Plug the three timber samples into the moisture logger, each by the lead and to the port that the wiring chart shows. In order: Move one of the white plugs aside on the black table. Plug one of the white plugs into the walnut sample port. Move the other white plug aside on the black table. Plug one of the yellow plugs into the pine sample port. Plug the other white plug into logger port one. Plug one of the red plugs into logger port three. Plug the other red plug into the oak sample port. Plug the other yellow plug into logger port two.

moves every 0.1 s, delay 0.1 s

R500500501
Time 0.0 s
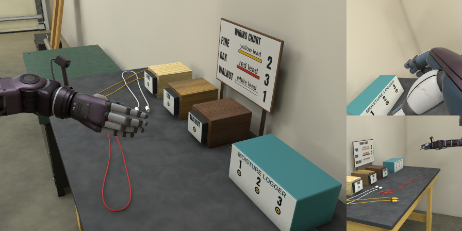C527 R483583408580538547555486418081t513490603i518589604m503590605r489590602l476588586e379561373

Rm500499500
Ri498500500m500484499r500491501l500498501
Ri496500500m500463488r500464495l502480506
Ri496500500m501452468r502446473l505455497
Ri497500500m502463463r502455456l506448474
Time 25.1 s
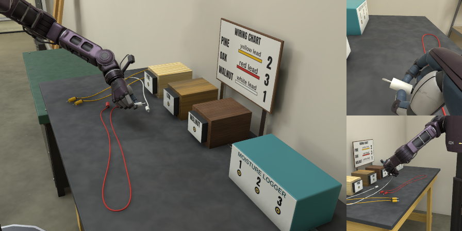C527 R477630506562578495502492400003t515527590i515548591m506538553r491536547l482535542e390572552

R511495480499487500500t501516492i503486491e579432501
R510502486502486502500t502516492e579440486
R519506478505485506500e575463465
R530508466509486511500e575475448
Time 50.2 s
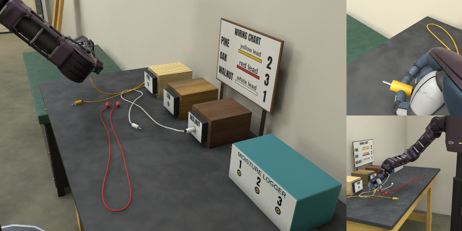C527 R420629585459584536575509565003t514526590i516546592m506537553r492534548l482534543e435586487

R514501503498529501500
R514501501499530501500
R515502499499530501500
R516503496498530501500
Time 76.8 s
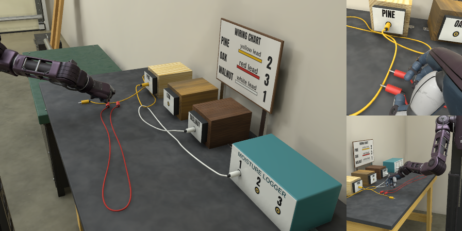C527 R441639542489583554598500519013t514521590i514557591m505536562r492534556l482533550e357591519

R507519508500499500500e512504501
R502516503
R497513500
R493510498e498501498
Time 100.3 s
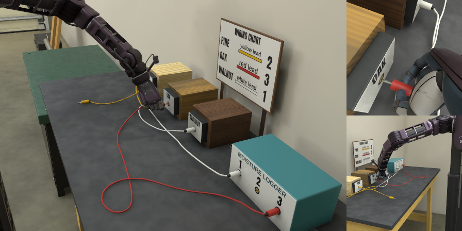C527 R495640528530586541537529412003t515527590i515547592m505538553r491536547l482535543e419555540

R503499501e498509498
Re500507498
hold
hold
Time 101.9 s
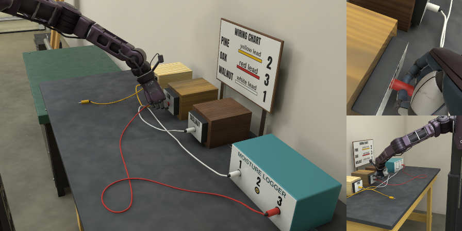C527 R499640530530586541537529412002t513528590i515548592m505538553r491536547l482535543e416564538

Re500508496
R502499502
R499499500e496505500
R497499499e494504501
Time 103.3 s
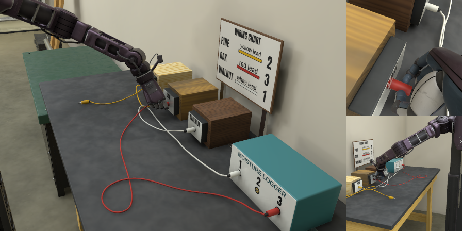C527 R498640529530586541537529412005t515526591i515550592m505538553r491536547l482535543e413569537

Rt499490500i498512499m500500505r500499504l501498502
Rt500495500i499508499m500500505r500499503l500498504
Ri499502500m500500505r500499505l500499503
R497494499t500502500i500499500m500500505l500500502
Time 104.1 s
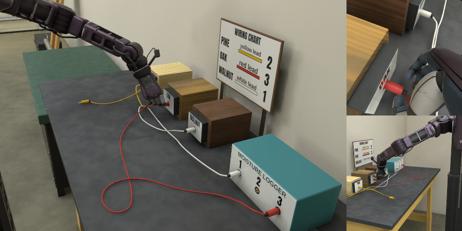C527 R495633528530586541538529412017t514519591i514560591m505536562r492535554l481534549e410565541

R479480491
R485486493r500499501
hold
R497499499l501499500
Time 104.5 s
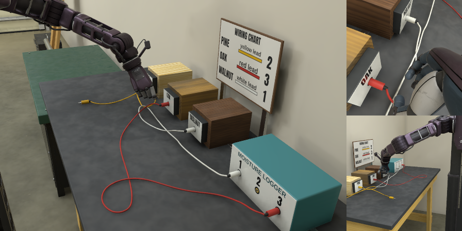C527 R487626525530586541538529412016t514519591i514560591m505537562r492534555l481534549e403560546

Rl501499501
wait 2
R499499499
Re502501501
hold
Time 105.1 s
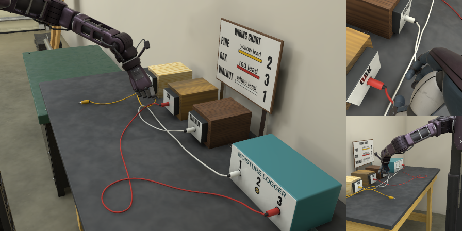C527 R487626525530586541538529412016t514519591i514560591m505537562r492534556l482533550e403560546

R499498500e501505502
Re500507502
Re500509503
Re501508503
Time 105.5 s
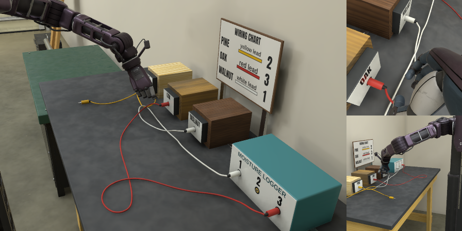C527 R487626525530586541537529412016t514519591i514560591m505537562r492534556l482533550e402562547

Re501510503
Re500511503
Re500511503
Re501511503
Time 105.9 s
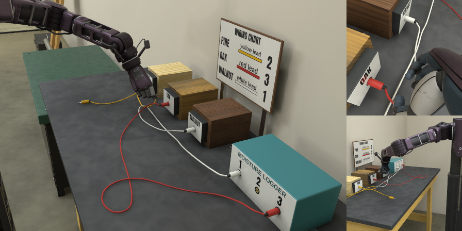C527 R487626525530586541537529412016t514519591i514560591m505537562r492534556l482533550e402566549

Re501512503
Re501513502
Re501513502
Re501513502
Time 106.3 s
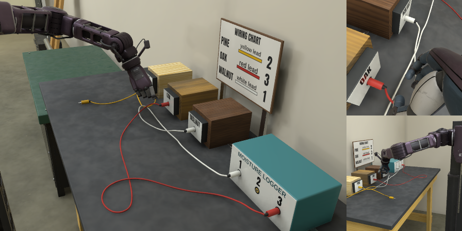C527 R487626525530586541537529412016t514519591i514560591m505537562r492534556l482533550e401570550

Re501512501
R500500499e501511501
Re501509501
Re501509501
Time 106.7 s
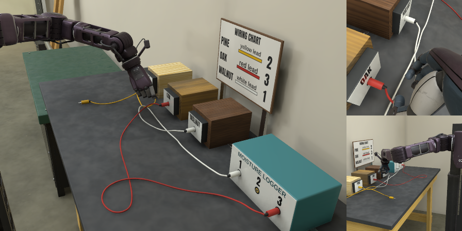C527 R487626525530586541538529412016t514519591i514560591m505537562r492534556l482533550e401575551

R499500500
Re501506500
hold
hold
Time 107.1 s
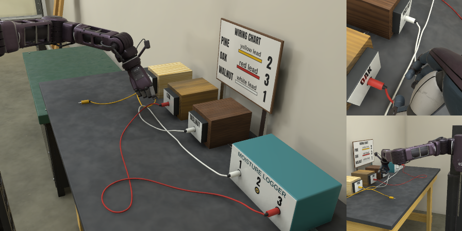C527 R487626525530586541537529412016t514519591i514560591m505537562r492534556l482533550e401577551

hold
hold
R495500501500494500500
R491499503499487499500t500503499i500497499r500500499l500500499
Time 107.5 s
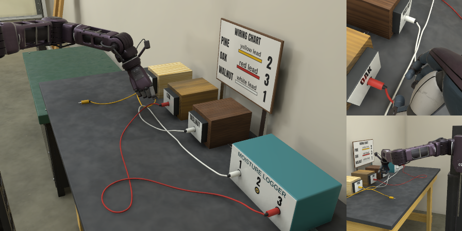C527 R487626525530586541538529412016t514519591i514560591m505537562r492534556l482533550e401578551

R486498505499480498500t500501500i500499500r500501500l501500500
R484498506499476498500t501504499i501496499m500500499r500500499l500500499
R482499507499473497500t500499500i500500501m500500501r500500501l500500501
R482499507499472497500t500503499i500496499m500500499r500500499l500500499
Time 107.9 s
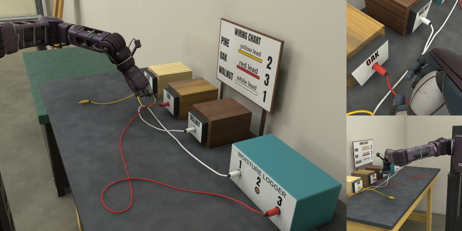C527 R481625527519586547562527426013t514522590i514557591m505537562r492534555l482533550e397578552

R481498508499471497500t500499501i500501501m500500501r500500501l500500501
R481498508500471497500e499496501
R481499508500471497500e504485501
R481499508500471497500t500499500e507478501
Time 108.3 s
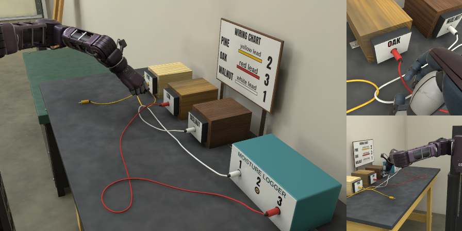C527 R473625531503586551587523457013t514521591i514558592m505537563r492534556l482533550e394580553

R482499508500471497500r500500499e509479500
R481499508501471497500e514478497
R481500508501472498500e515478497
R481500508501471498500e517470495
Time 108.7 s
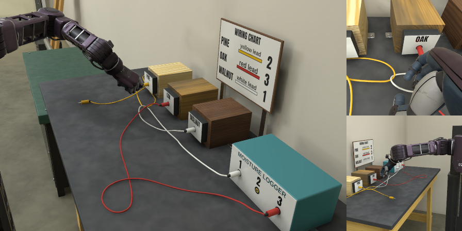C527 R466625535486586549598519495014t514521590i515558592m505537563r492534555l482533550e397571553

R482501508502471498500e524462490
R482501508502471497500e526458486
R482501508502471498500e526460483
R481502508502471498500e525466481
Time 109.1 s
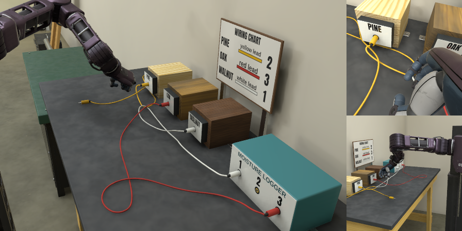C527 R458625538470586542593515535014t514521590i515558592m505537563r492534555l482533550e405557550

R481502508503471498500e523475482
R481503509503471498500e519480484
R482503509503471499500e518487485
R481504509502471499500e516488485
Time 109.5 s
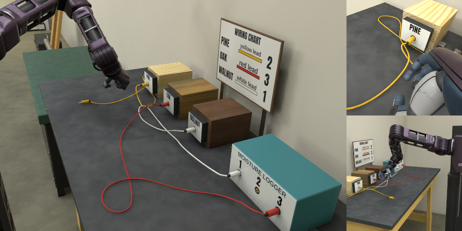C527 R450627541458585531572511569014t514521590i515558592m505537563r492534555l482533550e414546543

R481504509503472499500e516489485
R481504509503472500500e516489484
R481505509503471500500e516492484
R481505509503471500500e515494485
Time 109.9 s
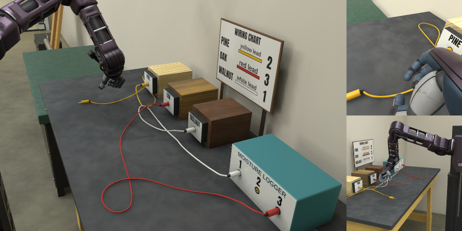C527 R442629545449585515539507592014t514521590i515558592m505537563r492534555l482533550e421541537

R481505509503471501500e514496486
R481505510503472501500e514498486
R480505510503472501500e514501487
R481505509503472501500e510505493
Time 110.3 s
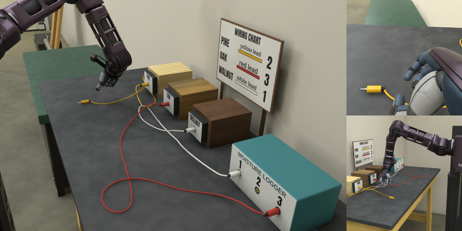C527 R434631548446584497499503600014t514521590i515558592m505537563r492534555l482533550e426539531

R483508508502475501500e507510499
R486511507501479501500
R490516505501487501500
R495518502501494500500
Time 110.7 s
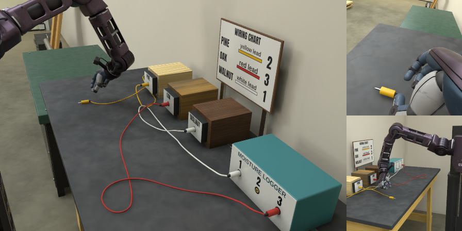C527 R428635551448583481466500594014t514521590i515558592m505537563r492534555l482533550e429542529

R498512500
R499504499500500500500
hold
hold
hold
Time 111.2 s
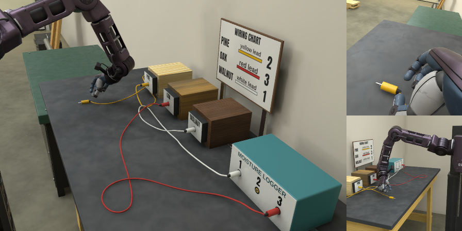C527 R428639551448583480463500593014t514521590i515558592m505537563r492534555l482533550e431546529

R488506502
R479512504
R479515503
R487515502500500499500
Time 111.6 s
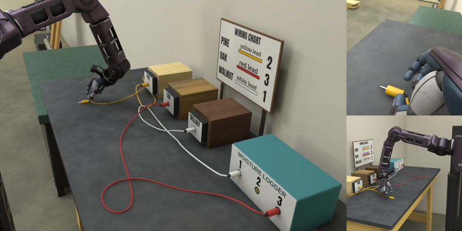C527 R423642552448583480463500593014t514521590i515558592m505537563r492534555l482533550e431547530

R493515500
R497514500t500505500i500495500
R499510500
R500505500i500495500
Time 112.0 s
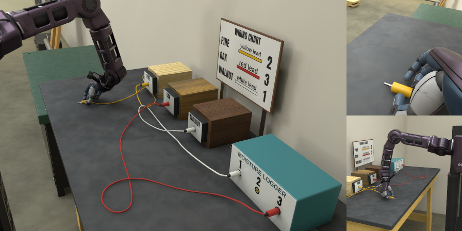C527 R420649552449583480463500593011t514523591i514556592m505537563r492534555l482533550e433551529

Ri501495500
Rt500497500i501495500
Ri501495500
Ri501494500
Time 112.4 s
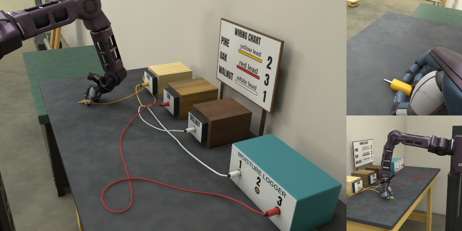C527 R420649552449584480463500593007t514524591i515550592m505537562r492534555l482533550e434552529

Ri500494500
Ri500494499
Rt500506498i500496497m500500499l500500499
R499499500t501512495i502492493m500500497r500500498l500500498
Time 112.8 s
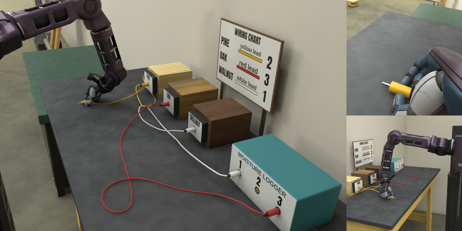C527 R420649552449584480463500593007t514522591i516545593m505537563r492534555l482533550e434552529

R499493500t502518492i503487489l501500498
R499486500m500500497r500500497l501500498
R499478499t502516492i504484489m500500497l501500498
R499473499r500500498
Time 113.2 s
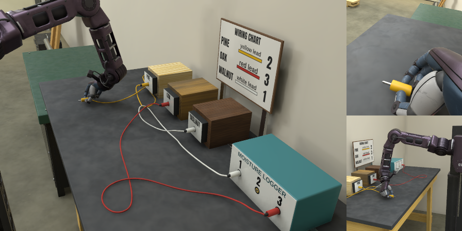C527 R420646552449584480463500593003t514526590i516546592m505537559r492534553l483533548e433550530

R499472499m500500497r500500498l500500498
R499474500r500500498l500500498
R499483500
Rm500500498r500500498l500500498
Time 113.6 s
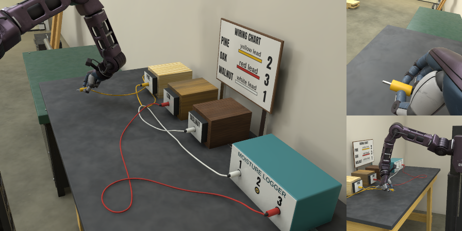C527 R420635552449584480464500593003t514526590i516546592m506537556r492533551l482533546e427541531

hold
hold
Rm500501498r500501499l500501499
R499499499
R504497500500505500500
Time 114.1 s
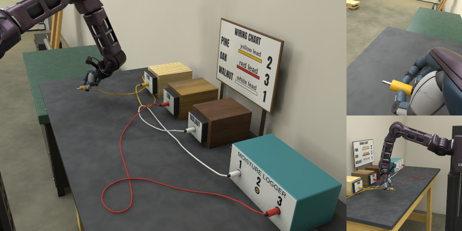C527 R421635552449584480463500593003t514526590i516546592m506537554r492533549l482533544e427540531

R510495501499512500500
R517494502499519499500r499501499l500501499
R521492502499524499500
R524491503499528499500
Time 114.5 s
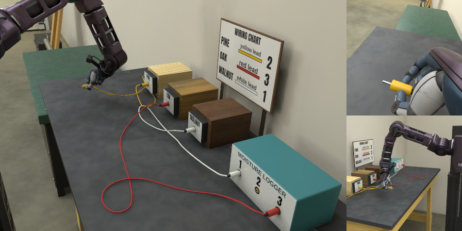C527 R424633553447584487478501597003t514526590i516546592m506538553r492534548l482534543e427539530

R525491503498529500500e502490492
R525491502498529500500r500501499e501490492
R524491501498529499500e499490494
R522492499498529499500
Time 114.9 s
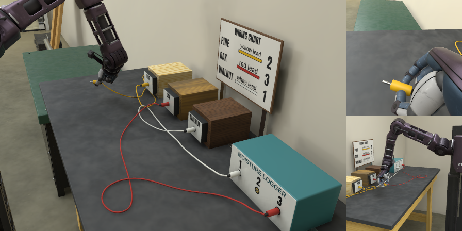C527 R435629555446584507517503598003t514526590i516546592m506538553r491535547l482535543e427534527

R520493498499529500500
R518495495499529500500
R517497493498529500500
R515497491498529500500
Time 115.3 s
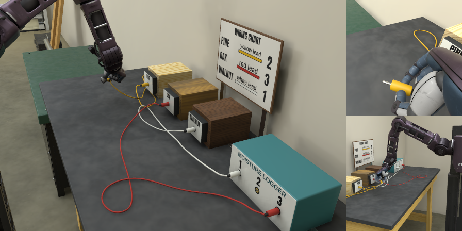C527 R444627555453584526556505583003t514526590i516546592m506538553r491536547l482535543e426530526

R514498490499529500500
R512499488499529500500
R510500487499529501500
R509501485499529501500e493497504
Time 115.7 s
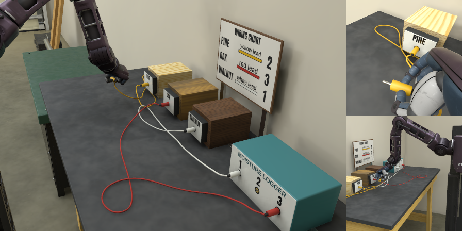C527 R451626551466584542584507554003t514526590i516546592m506538553r491536547l482535543e423528527

R508502484499529501500e493499505
R507502482499529501500e491500507
R506502482499529501500e490502510
R506503482499529501500e489502511
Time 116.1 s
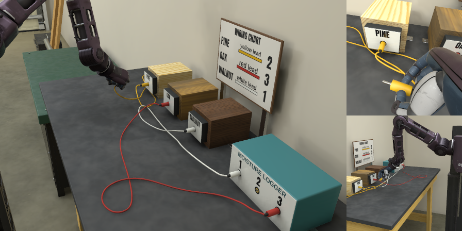C527 R455627545484585551598510515003t514526590i516546592m506538553r491536547l482535543e419527529

R506503483499529501500e490503510
R506503483500527501500e490504509
R505502485500524501500e490504509
R504501488500518501500e492503508
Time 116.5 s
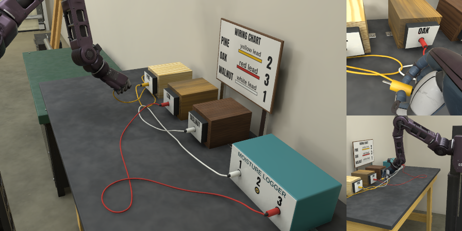C527 R459628538504585553596511475003t514526590i516546592m506538553r491536547l482535543e415528533

R503501492499514500500e494502506
R501500495500508500500e497502503
R500500498e498501502
Re500501501
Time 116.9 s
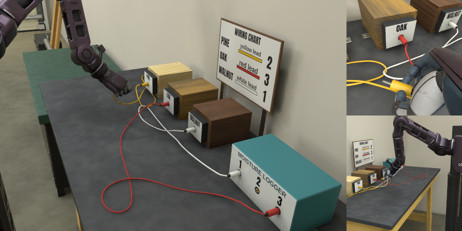C527 R461629535514585551589512456003t514526590i516546592m506538553r491536547l482535543e413529535

hold
hold
B498500497
B493498488
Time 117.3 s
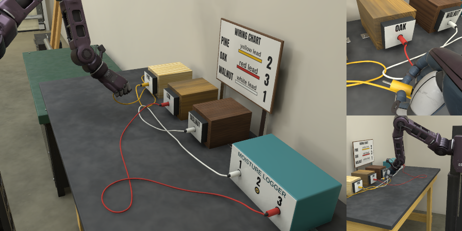C527 R461629534514585551589512456003t514526590i516546592m506538553r491536547l482535543e412529535

B485496474
R501499498500500500500 B477495459
B469494446
B463493437
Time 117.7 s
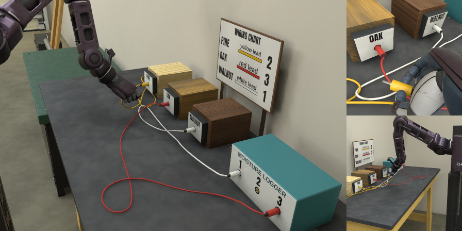C527 R473629519519585549584512448003t514526590i516546592m506538553r491536547l482535543e422529526

B459492430
B457492426
B457492425
B459492430
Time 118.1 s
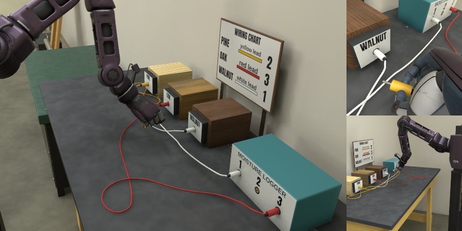C527 R495629476528585544572512431003t514526590i516546592m506538553r491536547l482535543e446529496

R498499500 B463493435
B468494445
B475495456
B483496471
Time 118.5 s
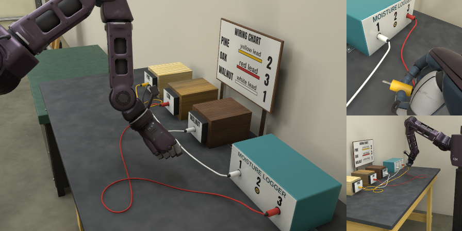C527 R507629436536585539558512420003t514526590i516546592m506538553r491536547l482535543e463529462

B492498485
hold
hold
hold
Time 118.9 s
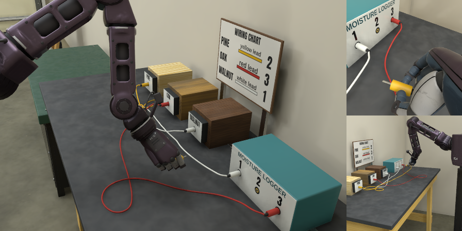C527 R508629427537585537555512417003t514526590i516546592m506538553r491536547l482535543e467529452

hold
hold
Rt501515492i504483488
hold
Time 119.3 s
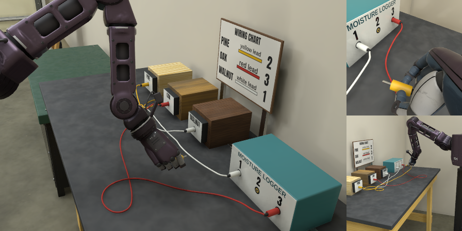C527 R509629427537585537555512417003t514526590i516546592m506538553r491536547l482535543e467529452

hold
hold
hold
hold
R508500492499502500500
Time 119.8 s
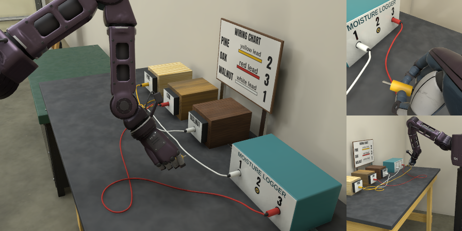C527 R508629427537585537555512417003t514526590i516546592m506538553r491536547l482535543e467529452

R519502483499504499500
R530505473498506499500
R537507467498507499500
R541510463497507499500
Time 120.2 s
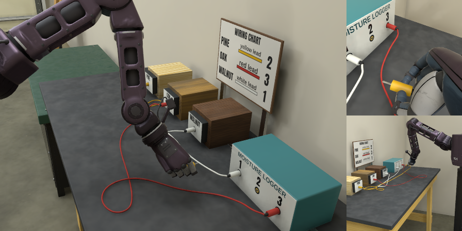C527 R518630420540585533550510414003t514526590i516546592m506538553r491536547l482535543e470532450

R541512464497508498500e520525480
R538513471497507498500
R533512481498505499500
R530510493498503499500
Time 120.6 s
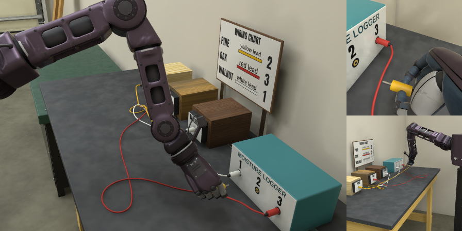C527 R534636407544586526542506409003t514526590i516546592m506538553r491536547l482535543e477541442

R528508502
R524507508
R519505509
R511503506
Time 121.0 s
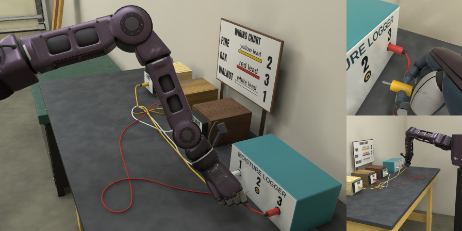C527 R546640407545586524540505408003t514526590i516546592m506538553r491536547l482535543e480549442

hold
hold
R499499500
hold
R500499501500501500500
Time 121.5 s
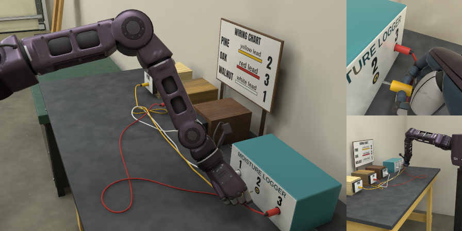C527 R548640408545586524540505408003t514526590i516546592m506538553r491536547l482535543e481552443

R501498501501503499500
R503498502
hold
R503499501
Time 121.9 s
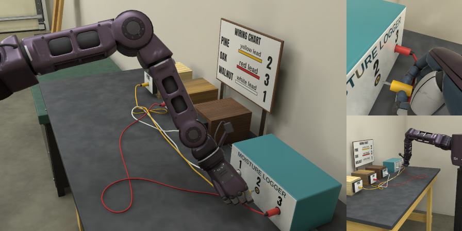C527 R549640409547585524537505407003t514526590i516546592m506538553r491536547l482535543e481552444

R503499501
R503499502
R503499502
R502499502
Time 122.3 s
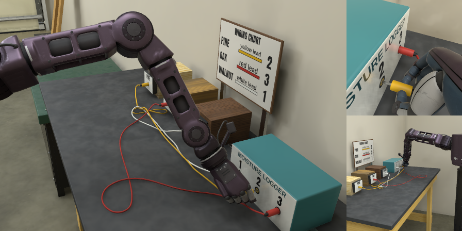C527 R550640409547585524537506407003t514526590i516546592m506538553r491536547l482535543e481553444

hold
hold
R502499503t502517491i504482487
R503499504t503518489i505480485
